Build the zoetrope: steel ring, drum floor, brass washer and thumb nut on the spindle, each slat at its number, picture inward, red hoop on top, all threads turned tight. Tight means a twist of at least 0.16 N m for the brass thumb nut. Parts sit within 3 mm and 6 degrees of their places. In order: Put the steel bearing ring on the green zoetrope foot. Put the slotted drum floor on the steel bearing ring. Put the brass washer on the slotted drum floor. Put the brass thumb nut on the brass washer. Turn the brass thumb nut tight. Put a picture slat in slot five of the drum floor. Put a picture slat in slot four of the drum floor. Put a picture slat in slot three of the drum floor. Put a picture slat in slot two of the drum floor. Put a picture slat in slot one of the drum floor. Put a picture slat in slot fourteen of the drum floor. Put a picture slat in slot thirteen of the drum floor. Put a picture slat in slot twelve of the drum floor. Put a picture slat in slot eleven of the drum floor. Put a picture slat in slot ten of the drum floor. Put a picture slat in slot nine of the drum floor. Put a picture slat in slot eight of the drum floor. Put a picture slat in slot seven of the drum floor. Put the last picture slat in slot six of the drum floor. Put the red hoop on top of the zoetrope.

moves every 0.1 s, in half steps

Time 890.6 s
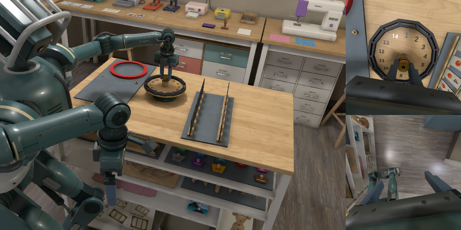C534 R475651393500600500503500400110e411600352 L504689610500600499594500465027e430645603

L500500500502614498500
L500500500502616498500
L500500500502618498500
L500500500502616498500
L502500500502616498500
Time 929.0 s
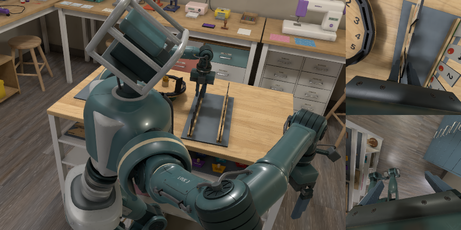C534 R578651389500600500529500404110e527600333 L546696585499600501597501477019e471642581

hold
hold
L502500500500500500481
hold
L500500500
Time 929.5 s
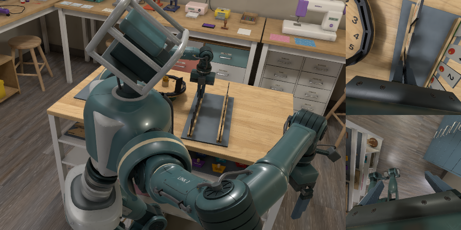C534 R578651389500600500529500404110e527600333 L546697585499600501597501477004e471642581

hold
hold
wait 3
L500484500
L500468500
L500460500
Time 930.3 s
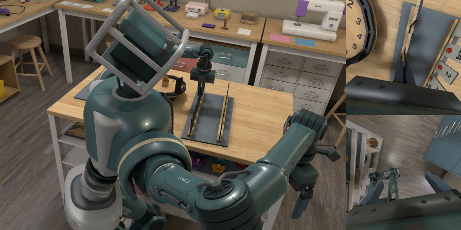C534 R578651389500600500529500404110e527600333 L546693585499600501597501477003e471641581

L500456500
L497432505500504502500
L489410510500508500500
L475412522500516500500
L463438534498522500500
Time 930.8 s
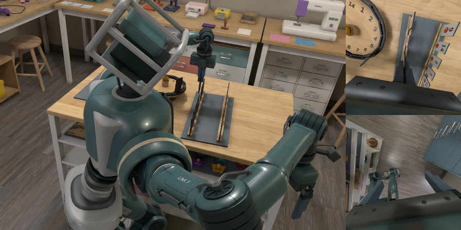C534 R578651389500600500529500404110e527600333 L543674588499600501596501471003e471637581

L456480541498524498500
L453518540500520498500
L456536531500512500500
L465536520
L474526512
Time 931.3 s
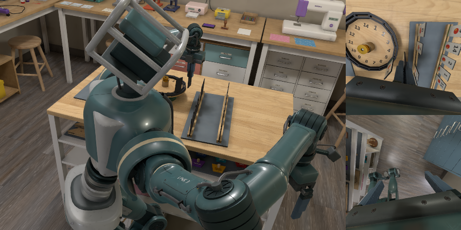C534 R578651389500600500529500404110e527600333 L532677597500600500590500457003e460638581

L483512509
L491504505
L498502500
hold
hold
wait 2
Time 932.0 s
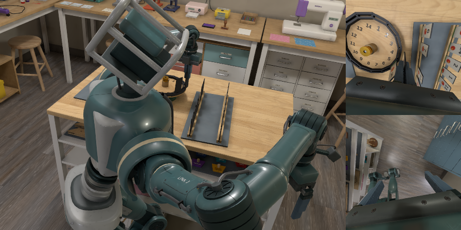C534 R578651389500600500529500404110e527600333 L529679598500600500590500457003e458639581

hold
L493502505502500502500
L487504510503500504500
L483508511501500506500
L485510508
L490512503502500502500
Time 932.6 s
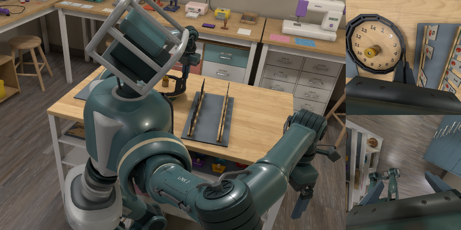C534 R578651389500600500529500404110e527600333 L527680600497600501590503457003e457639581

L496514499
L498512498
L500510500
hold
hold
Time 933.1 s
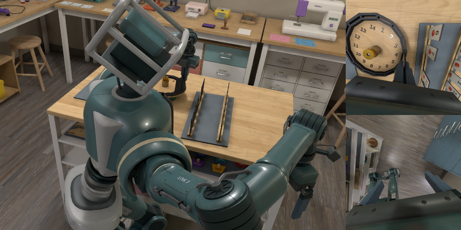C534 R578651389500600500529500404110e527600333 L526683600497600502590504457003e455639581

hold
L500504500
L500508498500502500500
L494506489500514502500
L489502479500526502500
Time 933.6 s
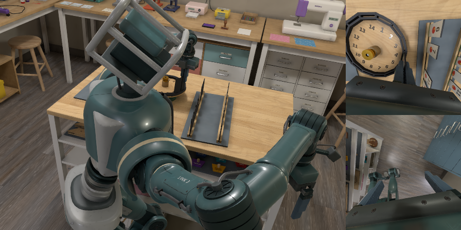C534 R578651389500600500529500404110e527600333 L525684598496600502587505451003e455639581

L481500470500540502500
L474500465503550504500
L475502469503546504500
L481502479500534502500
L490500489500518500500
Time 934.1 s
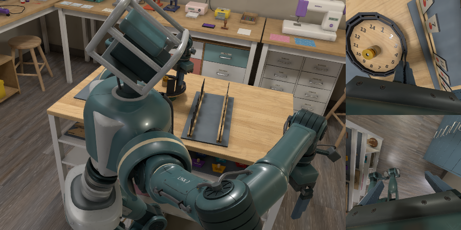C534 R578651389500600500529500404110e527600333 L520684591495600505563507423003e448639580

hold
L500500500
hold
L500500500500500500511
hold
hold
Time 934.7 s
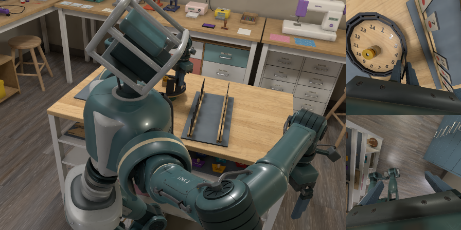C534 R578651389500600500529500404110e527600333 L519684591495600505563507422014e448639579

hold
L500498500500500500508
L500488500
L500474500
L501454496
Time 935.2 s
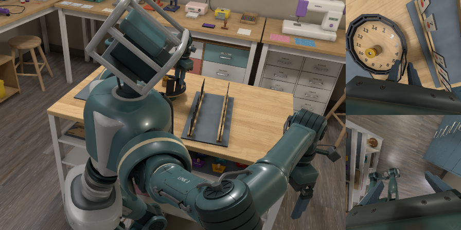C534 R578651389500600500529500404110e527600333 L519680591495600505563507422022e448639580

L506440487500496500500
L521444466500488500500
L536458444498482500497
Re500500500 L554482417498474498500e556488508
L565504397495466497500
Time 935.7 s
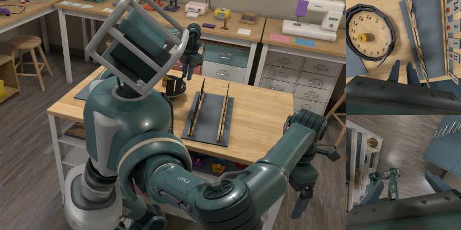C534 R578651389500600500529499404110e527600333 L529670576496600504575506434019e458637581

L572516388497464496500
L572524386497464496500
L574526386495462497500
L572526386495462497500
L574528386497464496500
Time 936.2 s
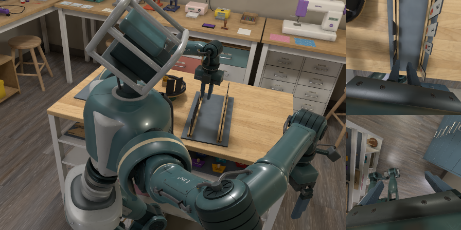C534 R578651389500600499529499404110e527600333 L548676545498600501593502463019e482636580

L572528390499470496500e603500470
L566528401497478496500e592498466
L554528417498486498500
L536526444500492498500
L521522466
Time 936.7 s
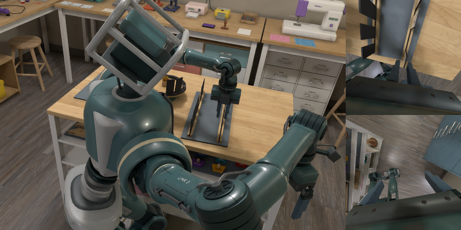C534 R578651389500600500529500404110e527600333 L562684523500600501597500477019e505637571

L508512489
hold
hold
hold
hold
L502508500
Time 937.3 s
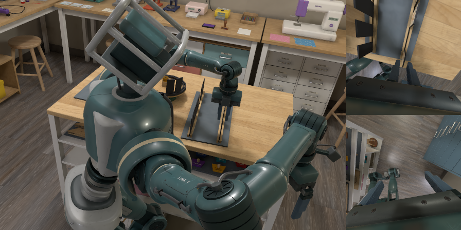C534 R578651389500600500529500404110e527600333 L563685522500600500597500477019e506638571

L502520500500500502500
L502538502
L502550502
L502548502
L500536500
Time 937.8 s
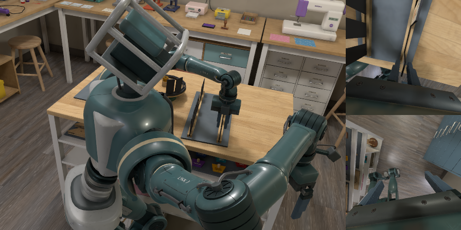C534 R578651389500600500529500404110e527600333 L564695522499600500597501477019e507642570

L500520500
hold
hold
L500500500500500500481
hold
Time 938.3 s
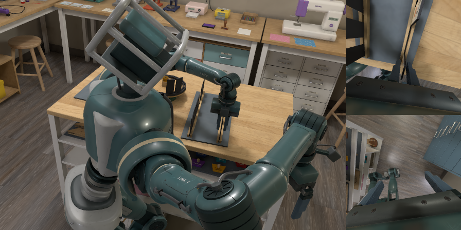C534 R578651389500600500529500404110e527600333 L564697522499600500597501477012e506643570

hold
hold
hold
hold
L500484500
L500468500
